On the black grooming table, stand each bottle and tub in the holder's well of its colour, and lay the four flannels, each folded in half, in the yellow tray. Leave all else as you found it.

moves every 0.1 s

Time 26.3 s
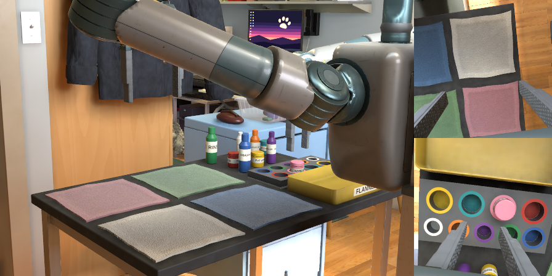C513 R573611689500600499421500438057e654528705 L468555584500600500423500436128e455502501

R513499562e521502498
R513499563501500500503
R509499562
R504499562
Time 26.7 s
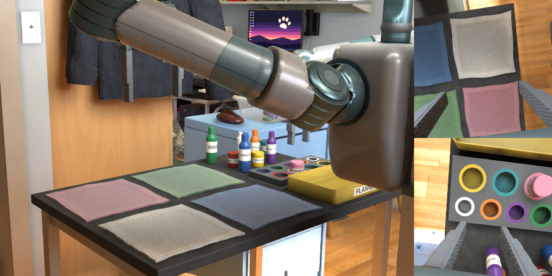C513 R577611710500600499421499438060e661529705 L468555584500600500423500436128e455502501

R492499560
R481500558
R471500554e458503504
R465499552e450503503
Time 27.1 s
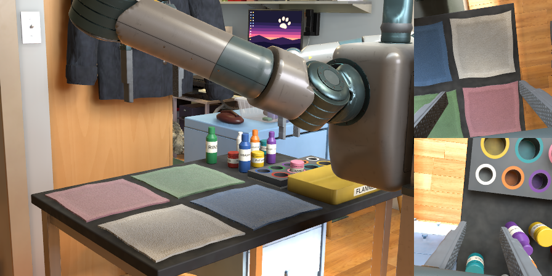C513 R570611730500600499421499438060e653531706 L468555585500600500423500436128e455502501

R462498551e444503501
R461500549
R465507544
R471516536
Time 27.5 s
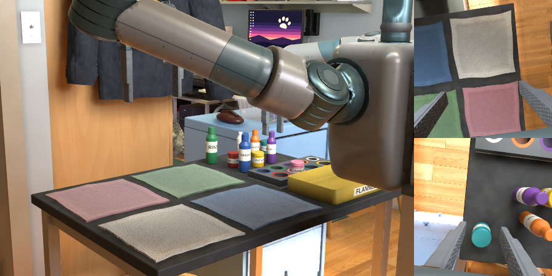C513 R558612747500600499421499438060e635533706 L468555584500600500423500436128e455501501

R481525523
R489530511
R495530504501500501500
R499526500
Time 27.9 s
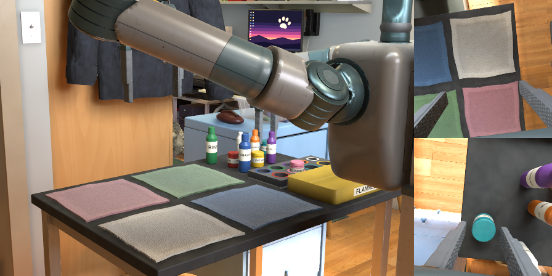C513 R555622751500600499421499438060e626539705 L468555584500600500423500436128e455501501

R500517499
R500508499
hold
hold
hold
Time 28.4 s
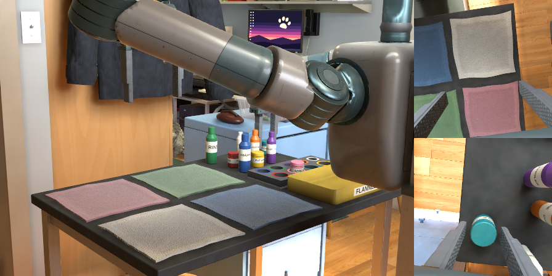C513 R554625751499600500421499438060e625542705 L468555584500600500423500436128e455501501

hold
R501499499500500500495
hold
hold
R501499499500500500495
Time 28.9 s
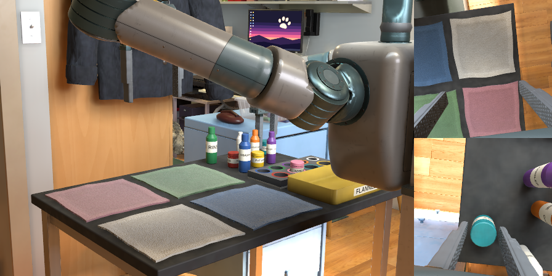C513 R554625751500600500421499438050e625542705 L468555584500600500423500436128e455501501

hold
R501499499500500500495
hold
R501499499500500500495
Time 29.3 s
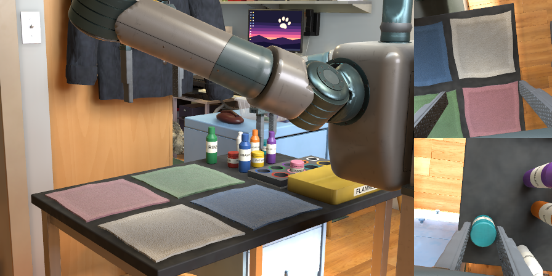C513 R554625751500600500421499438041e625542705 L468555584500600500423500436128e455501501

hold
R501499500500500500495
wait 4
R501490499
R501480498
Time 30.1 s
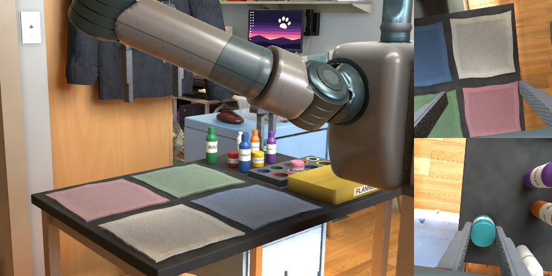C513 R554625751500600500421500438041e625541705 L468555584500600500423500436128e455501501

R503468496501500500500
R507463491
R517469478
R527480466e541482503
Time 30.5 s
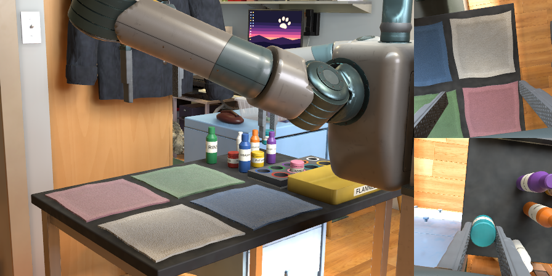C513 R556614749500600501421500438041e630535706 L468555584500600500423500436128e455501501

R534491456
R537497452
R538499449
R538500449
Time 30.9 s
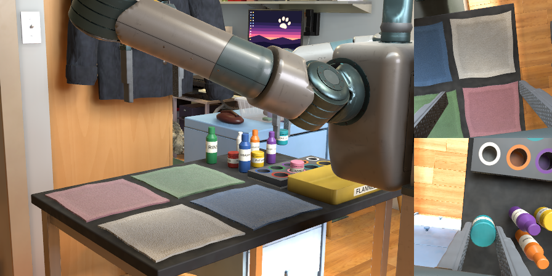C513 R568612733500600502421501438041e648531706 L468555584500600500423500436128e455502501

R534500447
R530500445e533498496
R524500442e525497496
R518500440e518497497
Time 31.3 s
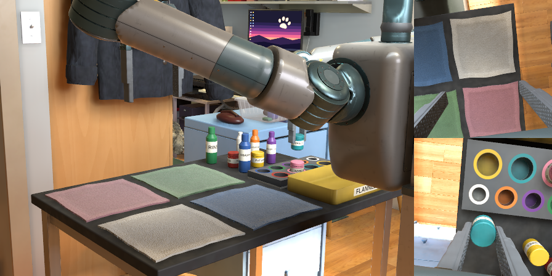C513 R578612715500600501421500438041e662530705 L468555584500600500423500436128e455501501

R514500438e512498498
R512500438e506497498
R511501440
R509504445
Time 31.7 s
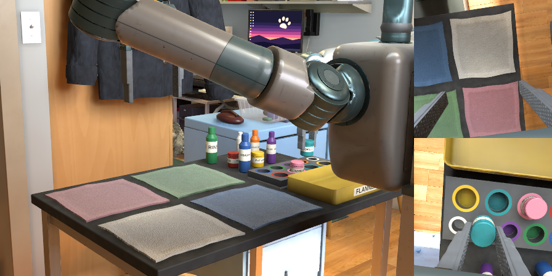C513 R582612695500600501421501438041e665529704 L468556584500600500423500436128e455502501

R507509460
R504515476
R502513489
R501507496
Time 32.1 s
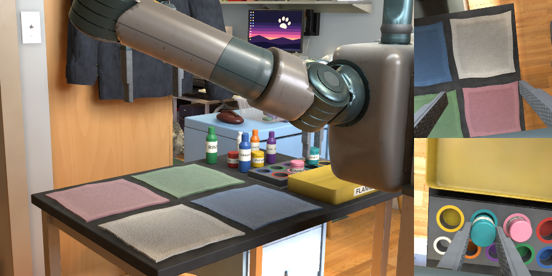C513 R583616685500600501421500438041e664531704 L468555584500600500423500436128e455502502

hold
hold
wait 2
R501500500
R500501500
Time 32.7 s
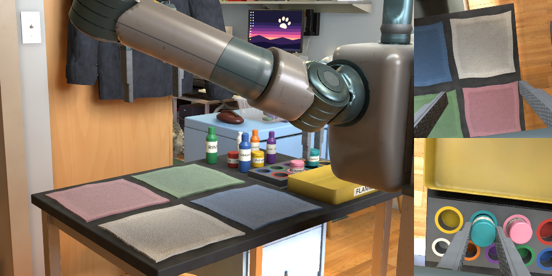C513 R583617685500600500421500438041e664531704 L468555584500600500423500436128e455502502

R500503500
R500504499
R501506499
R501506500
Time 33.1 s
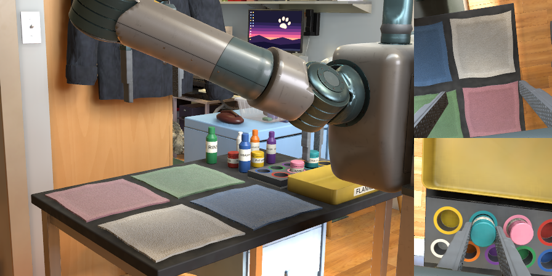C513 R583618685500600500421500438041e664532704 L468555584500600500423500436128e455502502

R501506500
R500506500
R500507499
R501507499
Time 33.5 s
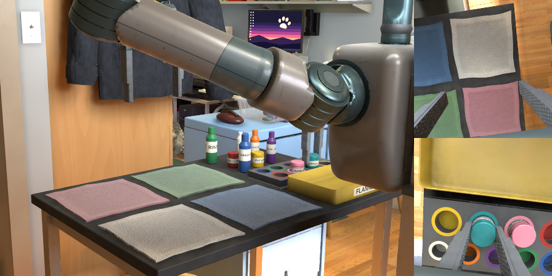C513 R583621685500600500421500438041e664534704 L468555584500600500423500436128e455502502

R501506499
R501504500
R501503500
R500503500
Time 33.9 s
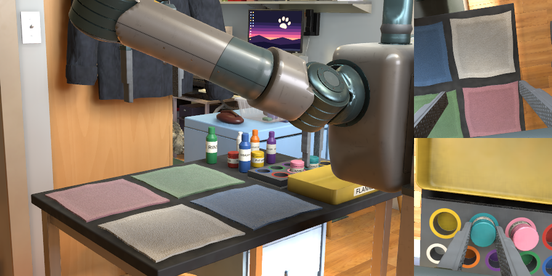C513 R583623685500600500421500438041e664535705 L468555584500600500423500436128e455502502

R500503500
R500503499
R501499499
hold
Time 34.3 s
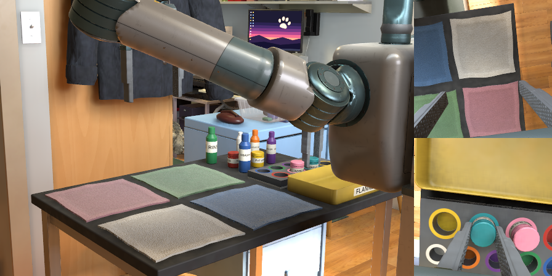C513 R583623685500600500421500438041e663535705 L468555584500600500423500436128e455502502

hold
hold
hold
hold
R500499500500500500513
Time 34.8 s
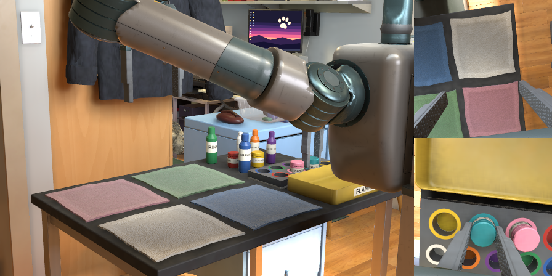C513 R583623685500600500421500438042e664535705 L468555584500600500423500436128e455502502

hold
hold
hold
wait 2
R501492499
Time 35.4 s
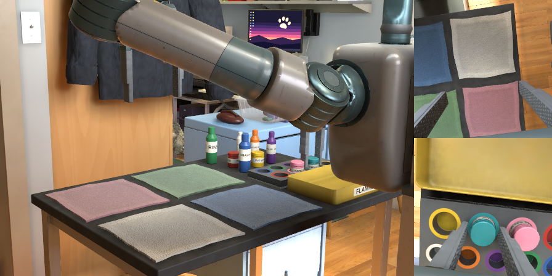C513 R583623685500600500421500438054e663535705 L468555584500600500423500436128e455502502

R501483499
R501471499
R498464500
R487465503
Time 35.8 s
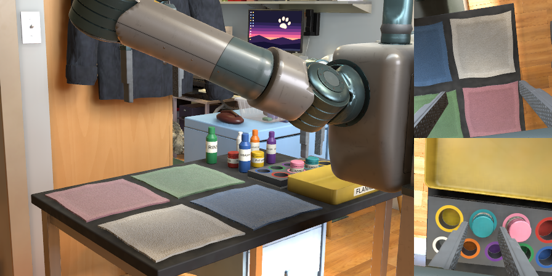C513 R583614685500600500421500438054e664532704 L468555584500600500423500436128e455502502

R473471507e475483502
R459482511e461487504
R450490515e452492504
R446497518e447497503
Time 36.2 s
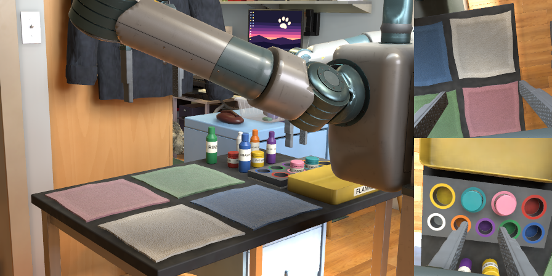C513 R569608689500600500421500438054e654527705 L468555584500600500423500436128e455502502

R445499520e447499501
R448499526
R452499532
R458502538
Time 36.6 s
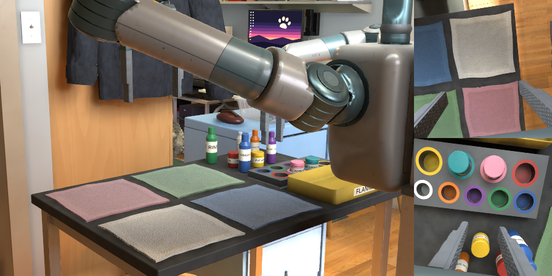C513 R551608698501600500421500438054e637527705 L468555584500600500423500436128e455502502

R465506539
R475516531
R486525520
R494531510e489516500
